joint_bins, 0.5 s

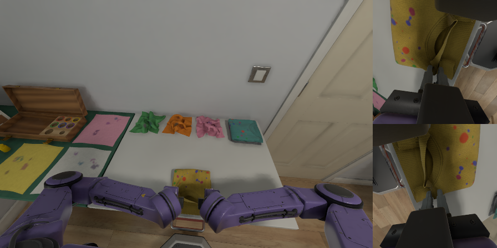R joints 58 37 86 141 -103 -124 53, 305 -64 838, 37 0 -93, 93 1 37, 14. L joints 49 40 92 143 -106 -128 51, 301 77 838, 37 0 -93, -93 -2 -37, 15. Torso joints 738. Base. Head 6 46. Camera 130 8 1455, 69 7 -72, 10 -100 0

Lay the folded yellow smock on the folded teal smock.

129 128 131 127 139 131 127 61 130 126 131 127 145 126 131 68 128 128 128 128 128 128
